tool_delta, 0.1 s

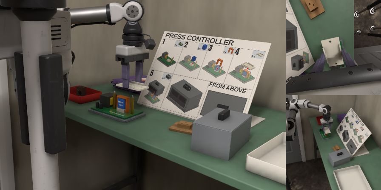R -24 268 1104, 1 100 0, -62 1 -78, 51. Base. Camera 394, 1 27 96, 100 -4 0

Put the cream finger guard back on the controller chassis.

R464494513500499500490 B500500500
